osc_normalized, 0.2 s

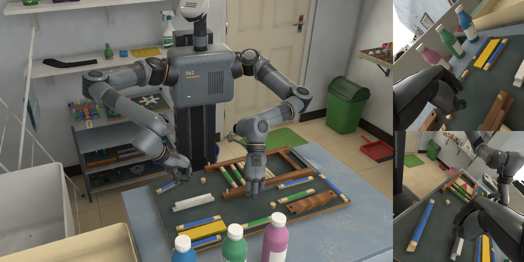R 540 -204 984, 1 0 -100, -14 99 0, 4, tips 17 37 124, 24 57 125, 6 57 124, -13 40 66. L 645 25 970, -1 0 -100, -96 28 1, 22, tips 17 -27 124, 25 -66 125, 6 -66 125, -13 -40 67. Base. Camera 1466 -337 1748, -84 18 -52, 23 97 -2

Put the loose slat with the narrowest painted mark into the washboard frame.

[0.000, 0.000, 0.000, 0.000, 0.000, 0.000, 0.91, 0.000, 0.000, 0.000, 0.000, 0.000, 0.000, 0.000, 0.000, 0.000, 0.000, 0.000, 0.000, 0.283, 0.001, -0.077, -0.005, -0.003, 0.342, 0.53, 0.000, 0.000, 0.000, 0.000, 0.000, 0.000, 0.000, 0.000, 0.000, 0.000, 0.000, 0.000, 0.000, 0.000, 0.000]
